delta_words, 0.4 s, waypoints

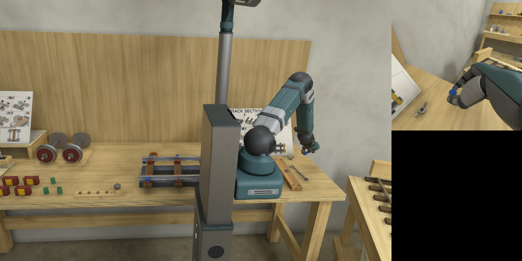R 664 694 1465, -11 82 56, 98 -1 20, 6, tips 15 30 124, 16 59 125, 7 44 65. Base. Camera 781, 1 37 93, 100 -4 0

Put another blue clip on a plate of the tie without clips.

R right 5 up 40 tipaway 0 close 6t501513496i502489496m500500498 B500500500
